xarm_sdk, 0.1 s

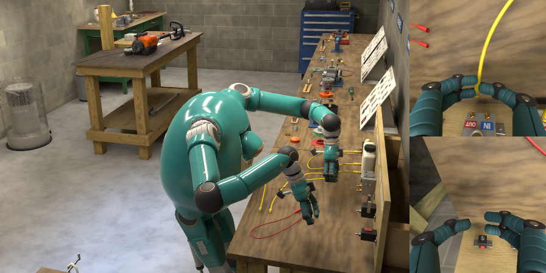R 438 -346 104, 41 -10 -90, 2 99 -10, 21, tips 0 -20 129, 12 18 130, -12 18 130. L 482 -9 82, 11 -19 -97, 25 96 -16, 2, tips 0 10 128, 12 -8 131, -12 -10 130. Base. Camera 520 -1679 954, -30 88 -38, 95 31 -3
right.set_servo_cartesian([438.2, -346.1, 104.5, -173.8, 24.5, -178.8])
right.set_gripper_position(138)
right.move_thumb(0.0, -19.5, 129.2)
right.move_index(11.5, 18.1, 130.1)
right.move_middle(-11.5, 18.1, 130.1)
left.set_servo_cartesian([481.7, -9.4, 82.1, -170.7, 9.0, 167.0])
left.set_gripper_position(12)
left.move_thumb(0.0, 9.8, 128.3)
left.move_index(11.5, -7.9, 131.1)
left.move_middle(-11.5, -10.2, 130.0)
base.move(0.0, 0.0, 0.0)

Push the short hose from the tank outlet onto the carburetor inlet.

right.set_servo_cartesian([438.2, -346.0, 104.3, -173.8, 24.5, -178.8])
right.set_gripper_position(141)
right.move_thumb(0.0, -19.7, 129.3)
right.move_index(11.5, 18.4, 130.2)
right.move_middle(-11.5, 18.4, 130.2)
left.set_servo_cartesian([506.4, -10.7, 79.1, -167.0, 0.4, 177.3])
left.set_gripper_position(0)
left.move_thumb(0.0, -1.2, 120.8)
left.move_index(11.5, 3.8, 124.1)
left.move_middle(-11.5, -0.5, 124.1)
